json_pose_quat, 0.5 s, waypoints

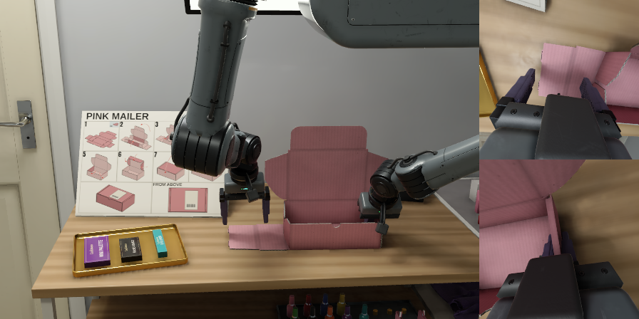R 449 -110 23, 56 -1 -83, -3 -100 0, 14. L 445 216 58, 26 -4 -97, -3 -100 3, 92. Base. Camera -871 299 655, 95 -5 -32, -5 -100 0
{"right": {"position": [0.449, -0.110, 0.023], "rotation": [0.004, 0.957, -0.012, 0.290], "gripper": 0.014}, "left": {"position": [0.445, 0.216, 0.058], "rotation": [0.019, 0.991, -0.012, 0.130], "gripper": 0.092}, "base": [0.000, 0.000, 0.000]}

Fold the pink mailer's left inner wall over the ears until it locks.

{"right": {"position": [0.450, -0.110, 0.018], "rotation": [0.005, 0.953, -0.013, 0.303], "gripper": 0.011}, "left": {"position": [0.445, 0.215, 0.019], "rotation": [0.019, 0.991, -0.012, 0.132]}}
